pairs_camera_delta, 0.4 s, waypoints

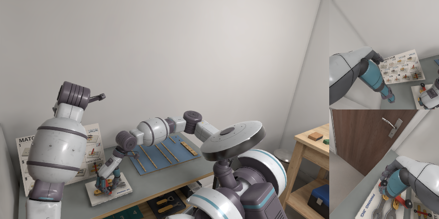R -274 393 1107, -3 91 40, -78 23 -59, 20, tips 22 38 153, 34 77 155, 9 78 154. L -381 69 895, -14 79 60, 70 51 -51, 119, tips 22 14 152, 30 -130 154, 6 -130 154. Base. Camera 884, 3 -92 -40

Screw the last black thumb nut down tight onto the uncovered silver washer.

R: position x=+0 y=-1 z=+0 rotation rx=-1.3 ry=+32.3 rz=+14.4 grip=-15 thumb thumb_x=+1 thumb_y=+16 thumb_z=-5 index index_x=-2 index_y=-9 index_z=-3 middle middle_x=+0 middle_y=-9 middle_z=-3 | L: position x=+0 y=+0 z=+0 rotation rx=-0.1 ry=+0.0 rz=+0.0 | base forward=+0 left=+0 turn_left=+0.0
